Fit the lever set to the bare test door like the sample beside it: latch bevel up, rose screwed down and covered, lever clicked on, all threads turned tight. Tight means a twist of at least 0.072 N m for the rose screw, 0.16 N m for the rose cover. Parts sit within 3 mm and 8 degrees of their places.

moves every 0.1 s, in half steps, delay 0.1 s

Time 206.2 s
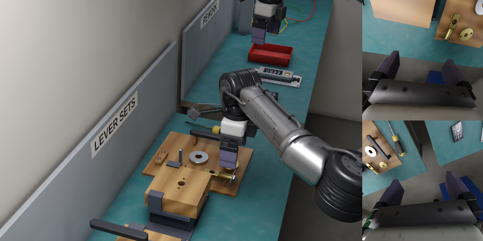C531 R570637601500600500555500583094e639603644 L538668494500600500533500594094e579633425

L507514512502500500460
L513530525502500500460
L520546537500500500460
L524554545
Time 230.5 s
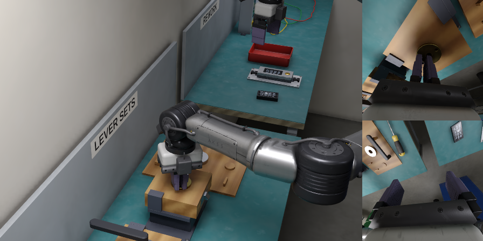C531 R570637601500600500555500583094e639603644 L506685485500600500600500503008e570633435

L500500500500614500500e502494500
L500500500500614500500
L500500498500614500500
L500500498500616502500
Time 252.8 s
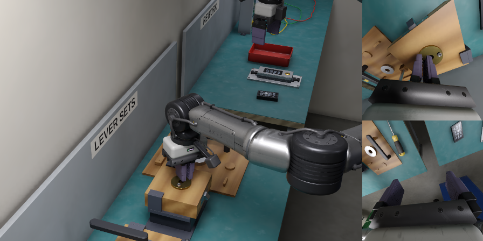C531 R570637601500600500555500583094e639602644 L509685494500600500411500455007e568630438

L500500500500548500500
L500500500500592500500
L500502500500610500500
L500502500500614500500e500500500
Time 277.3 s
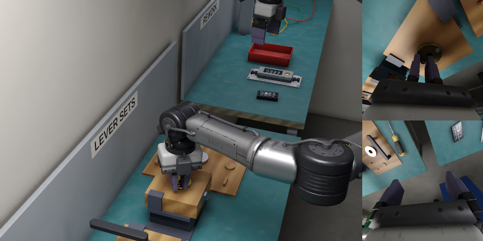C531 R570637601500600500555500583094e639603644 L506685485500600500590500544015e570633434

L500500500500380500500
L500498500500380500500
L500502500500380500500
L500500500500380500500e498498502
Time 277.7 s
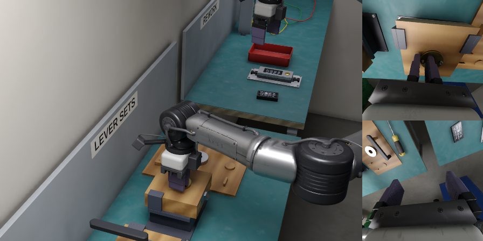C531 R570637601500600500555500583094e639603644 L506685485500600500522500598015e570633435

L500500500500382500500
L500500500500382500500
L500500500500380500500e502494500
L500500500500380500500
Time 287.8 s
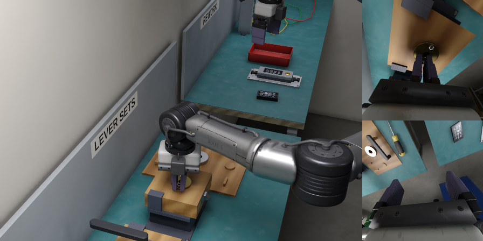C531 R570637601500600500555500583094e639603644 L506685485500600501595500469008e570633435

L500498498498616500500
L500498498498616500500
L500498498500614500500e498496502
L500498498500614500500
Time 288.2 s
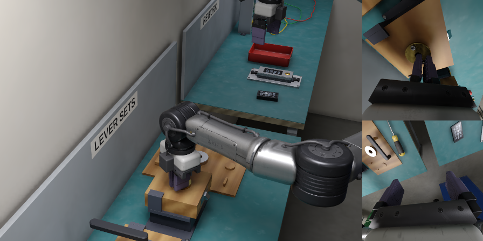C531 R570637601500600500555500583094e639603644 L506685485500600500547500412008e570634435

L500498498500614500500
L500498498500612500510
L500498498500592500507
L500498498500566500500e502492500
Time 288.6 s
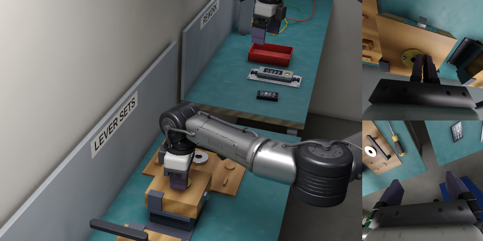C531 R570637601500600500555500583094e639603644 L506685485500600500461500408008e570634435

L500498498500536500500
hold
hold
hold
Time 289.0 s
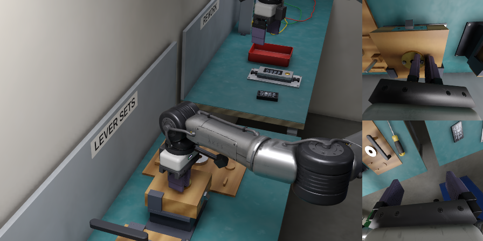C531 R570637601500600500555500583094e639603644 L506685485500600500447500415015e570633435

hold
hold
L500500500500452500500
L500500502500406500500
L500500500500388500500
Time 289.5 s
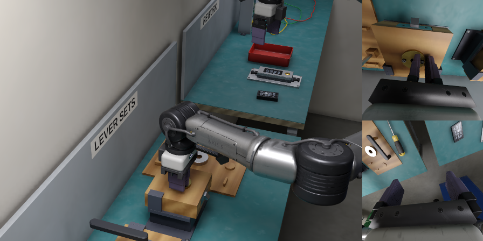C531 R570637601500600500555500583094e639603644 L506685485500600500479500402015e570633435

L500500500500386500500
L500500500500386500500e498496502
L500500500500386500500
L498500500500386500500
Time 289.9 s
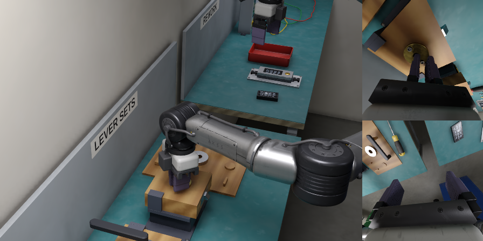C531 R570637601500600500555500583094e639603644 L506685485500600500559500419015e570633435

L500500500500386500500
L500500500500386500500e498496502
L500500500500386500500
L500500500500386500500
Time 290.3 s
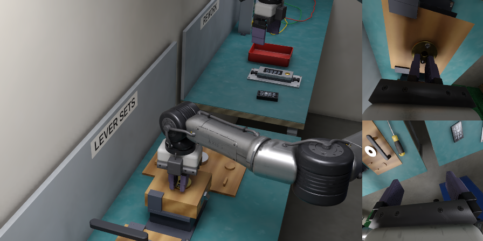C531 R570637601500600500555500583094e639602644 L506685485500600500600500492015e570633435

L500500500500386500500
L500500500500386500500e502494500
L500500500500386500500
L500498500500386500500
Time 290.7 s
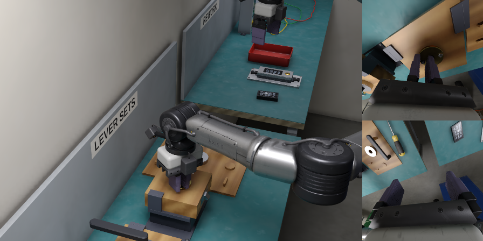C531 R570637601500600500555500583094e639603644 L506685485499600500572500570015e570633435

L500500500500386500500
L500502500500386500500
L500500500500386500500e502492500
L500500500500386500500
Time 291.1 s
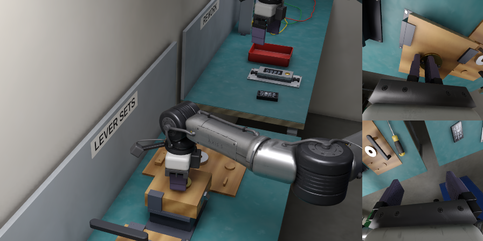C531 R570637601500600500555500583094e639603644 L506685485500600499495501600015e570633435

L500498500502386500500
L500502500502386500500
L500500500500394500485
L500500500500434500500
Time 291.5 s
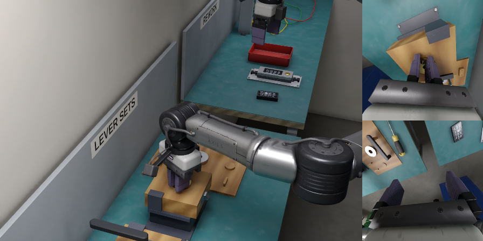C531 R570637601500600500555500583094e639603644 L506685485500600500423500564015e570633435

L500500500500476500500
hold
hold
hold
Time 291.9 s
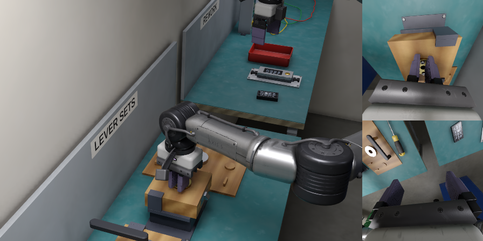C531 R570637601500600500555500583094e639603644 L506685485500600500417500555015e570633435

hold
hold
L500500500500508500500
L500500500500550500500e498494502
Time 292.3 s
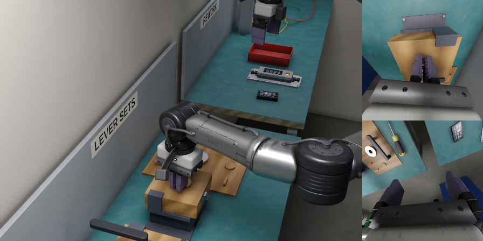C531 R570637601500600500555500583094e639603644 L506685485500600500418500557007e570633435

L500500500500594500500
L500500500500614500500
L500500500500618500500
L500500500500620500500e502494500
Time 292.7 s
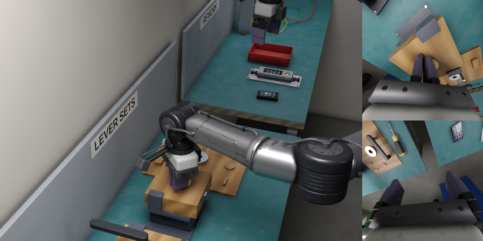C531 R570637601500600500555500583094e639602644 L506685485500600500482500598007e570633435

L500500498500620500500
L500500498500620500500
L500500498500618500500
L500500498500618500500
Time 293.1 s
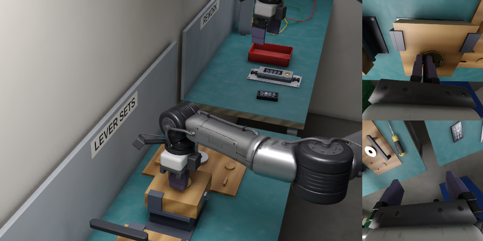C531 R570637601500600500555500583094e639603644 L506685485500600500565500576007e570633435

L500498498498620500500e498498502
L500498498498620500500
L500498498500620500500
L500498498500620500500
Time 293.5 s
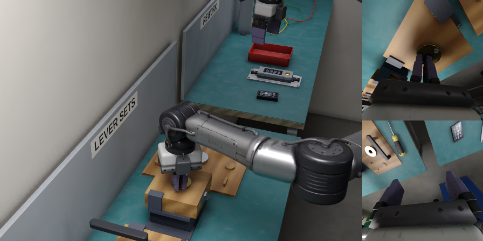C531 R570637601500600500555500583094e639603644 L506685485500600500600500497007e570633435

L500498498500620500500e500498500
L500500498500620500500
L500500498500620500500
L500500500500620500500e502496500
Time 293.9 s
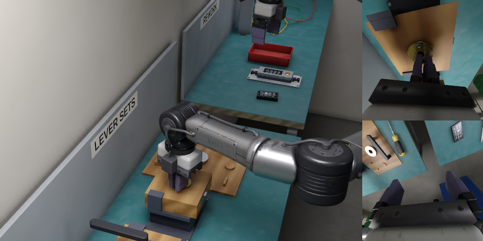C531 R570637601500600500555500583094e639602644 L506685485500600500561500421008e570634435

L500500500500620500500
L500500500500620500500
L502500498500616500510
L500500498500596500508
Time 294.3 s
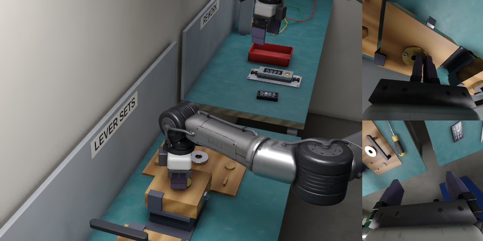C531 R570637601500600500555500583094e639603644 L506685485500600500477500403008e570634435

L500500498500570500500
L500500498500538500500
hold
hold
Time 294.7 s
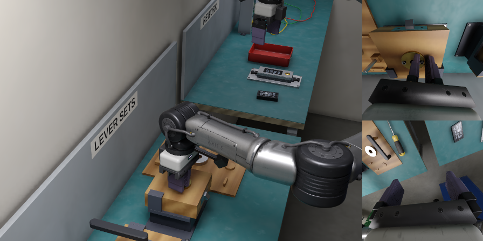C531 R570637601500600500555500583094e639603644 L506685485500600500447500415016e570634435

hold
hold
hold
L500494500500484500500e498492502
L500490500500466500500
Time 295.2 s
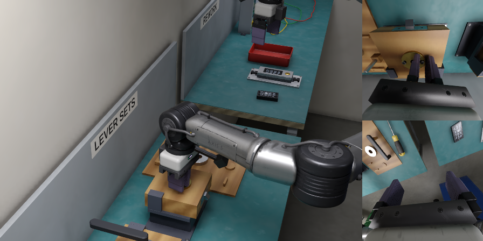C531 R570637601500600500555500583094e639603644 L506685485500600500451500413016e570634435

L500488502500458500500
L500490502500456500500
L502494506500446500500
L505498512500434500500
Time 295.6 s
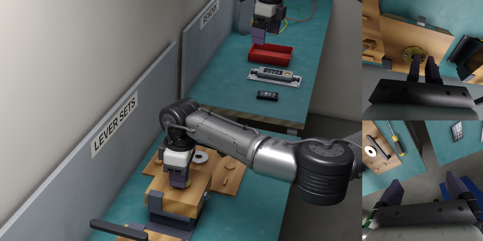C531 R570637601500600500555500583094e639603644 L506683486500600500484500401016e570633435

L507500518500418500500e498494504
L507500522500404500500e496490506
L507498522500398500500
L507500522500398500500
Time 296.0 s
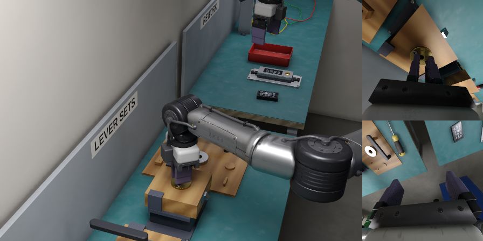C531 R570637601500600500555500583094e639602644 L507683490500600500550500413016e569632436

L507502522500404500500
L507500520500412500500
L505502512500430500500e496492506
L502504506500450500500
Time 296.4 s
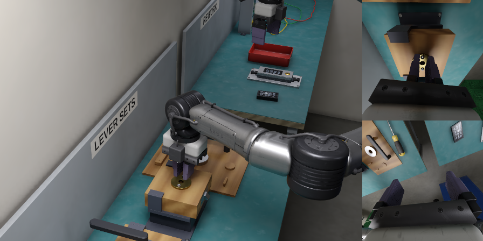C531 R570637601500600500555500583094e639603644 L509683494500600500592500460016e568631437

L500504502500460500500
L500508502500464500500
L500510500500468500500
L500508500500472500484
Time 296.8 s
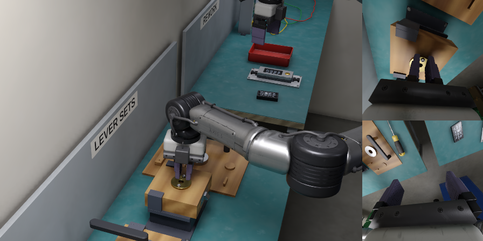C531 R570637601500600500555500583094e639603644 L509685494500600500599500487016e568631438

L500506500500482500500
L500502500
hold
hold
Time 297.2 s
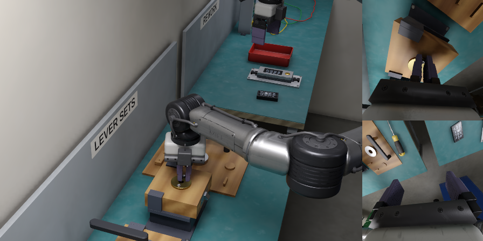C531 R570637601500600500555500583094e639603644 L509685494500600500600500495007e568632438

hold
L500500500500508500500
L500500500500544500500
L500500500500584500500
L500500500500604500500e500498500
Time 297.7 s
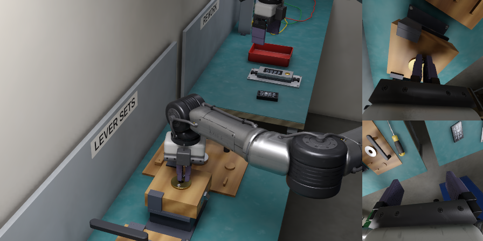C531 R570637601500600500555500583094e639603644 L509685494500600500596500473008e568632438

L500500500500608500500
L500500500500608500500
L500500500500604500510
L500500500500584500508e500498500
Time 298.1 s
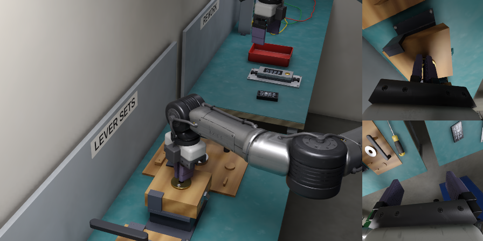C531 R570637601500600500555500583094e639603644 L509685494500600500548500413008e568633438

L500500500500562500500
L500500498500534500500
hold
hold
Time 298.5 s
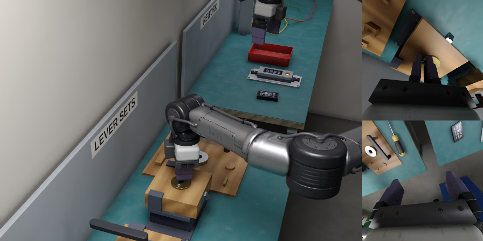C531 R570637601500600500555500583094e639602644 L509685494500600500512500401016e568632437

hold
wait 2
L500494500500484500500
L500488500500470500500
L500486498500462500500
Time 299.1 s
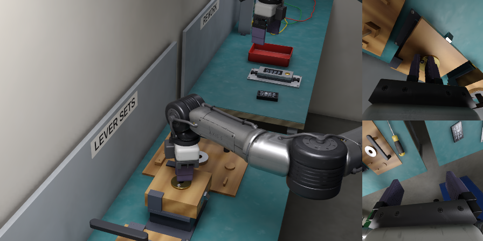C531 R570637601500600500555500583094e639602644 L509685494500600500520500402016e568632437

L498490494500454500500
L495494484500438500500
L493498476500424500500e506496494
L490500472500414500500
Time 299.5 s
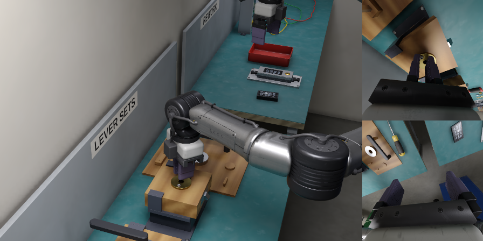C531 R570637601500600500555500583094e639602644 L508683492500600500557500418016e569632436

L489500473500412500500
L491502474500422500500
L493502480500436500500
L497504488500450500500
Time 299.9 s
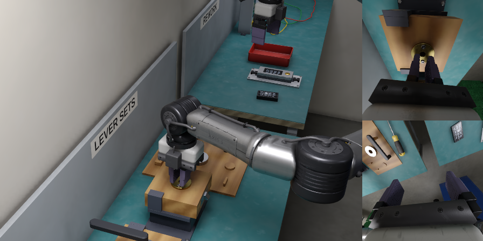C531 R570637601500600500555500583094e639603644 L506683486500600500594500465016e570633435

L500508496500462500500
L500512500500470500500
L500512500500474500484
L500506500500484500500
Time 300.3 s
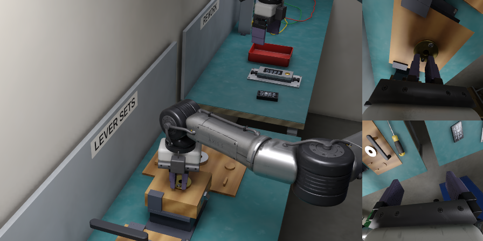C531 R570637601500600500555500583094e639603644 L506685485500600500600500492016e570634434

hold
hold
hold
hold
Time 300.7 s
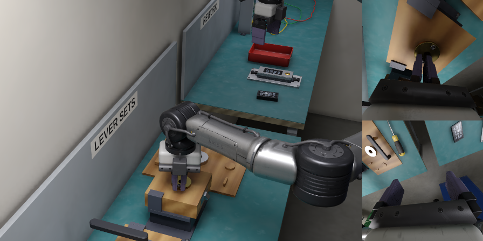C531 R570637601500600500555500583094e639603644 L506685485500600500600500497007e570634434

L500500500500508500500
L500500500500544500500e502494500
L500500500500584500500
L500500500500604500500
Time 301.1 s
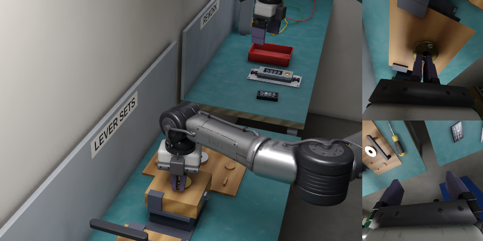C531 R570637601500600500555500583094e639603644 L506685485500600500594500466008e570633435

L500500500500608500500
L500500500500606500500e500498500
L500500500500602500510
L500500500500586500507
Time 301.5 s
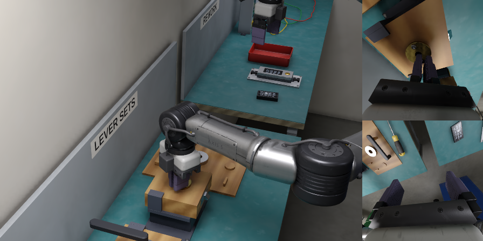C531 R570637601500600500555500583094e639602644 L506685485500600500542500409008e570633435

L500500500500562500500
L500500500500534500500
hold
hold
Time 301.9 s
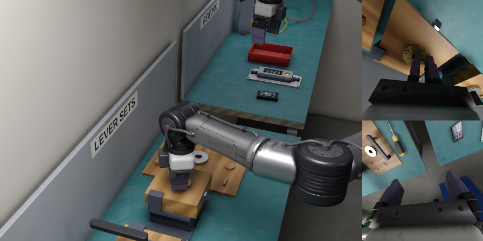C531 R570637601500600500555500583094e639603644 L506685485500600500514500401015e570634435

hold
hold
L500486500500478500500
L502472502500454500540
L505472516500436500540e496486506
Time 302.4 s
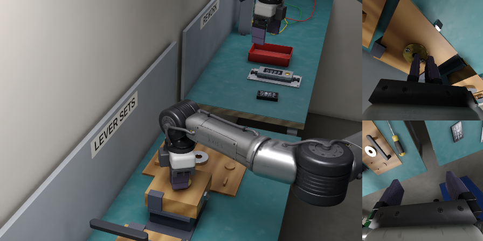C531 R570637601500600500555500583094e639603644 L506682485500600500530500405015e570633435

L508482532500424500540e489484515
L511490549500412500540e487486519
L515498561500402500540e481490525
L518500565500396500540e480488529
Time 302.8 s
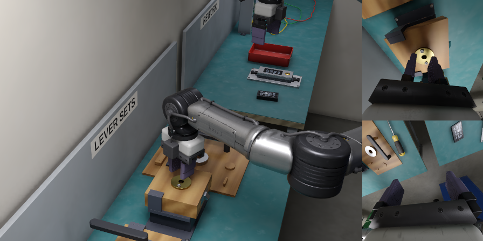C531 R570637601500600500555500583094e639603644 L508680495500600500581500442037e567630438

L518500567500396500537e480486531
L518500571500396500500e478482537
L518500579500396500500
L521500591500400500500
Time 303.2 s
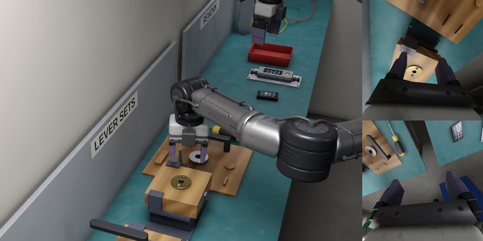C531 R570637601500600500555500583094e639603644 L512680510500600500599501516073e563627446

L525500601502404500500
L528500605502408500500e470476570
L526504603500410500500e472474576
L523518595500416500500e474484576
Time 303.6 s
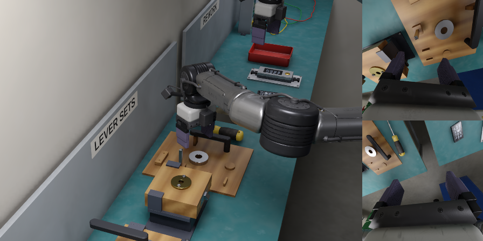C531 R570637601500600500555500583094e639603644 L518680533500600499566501575074e556622462

L521538583502428500500e478500567
L513564551502454500500e483516547
L507582522500480500500
L502576504500494500500
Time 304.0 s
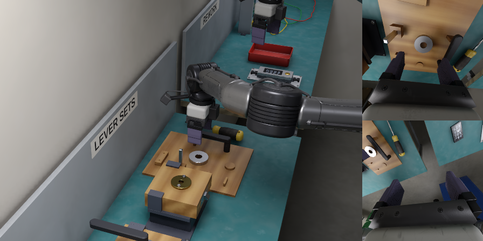C531 R570637601500600500555500583094e639603644 L521693545500600499535501594074e552625473

L500556500
L500528498
hold
hold
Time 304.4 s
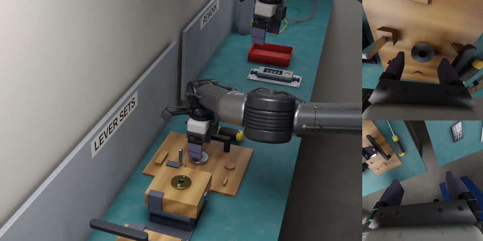C531 R570637601500600500555500583094e639603644 L521700545500600500534500594074e551628473

L498500500
L498502500500500500495
R500500500 L500516500
L500530500
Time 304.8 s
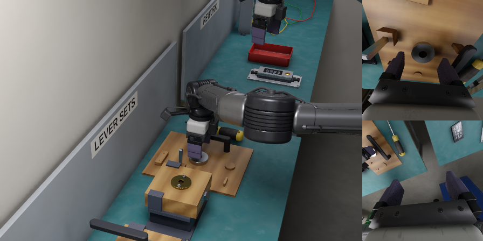C531 R570637601500600500555500583094e639603644 L521702545500600500534500594070e551629474

L500536500
L500534502
L498526500e498506506
L500518500
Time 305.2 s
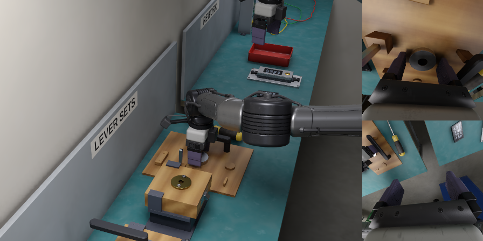C531 R570637601500600500555500583094e639603644 L521709545500600500534500594069e551632475

L500508500
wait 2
L500500500500500500460
L500500500500500500460
L500500500500500500460
hold
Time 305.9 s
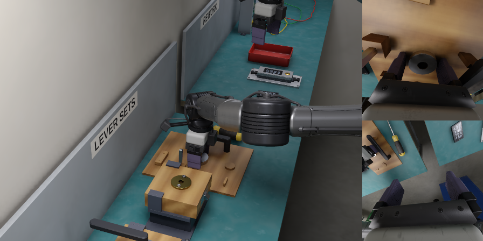C531 R570637601500600500555500583094e639603644 L521710545500600500534500594069e550632476

hold
L500500500500500500460
L500500500500500500490
L500500500500500500490
L500500500500500500490
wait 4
L500476500500490500500
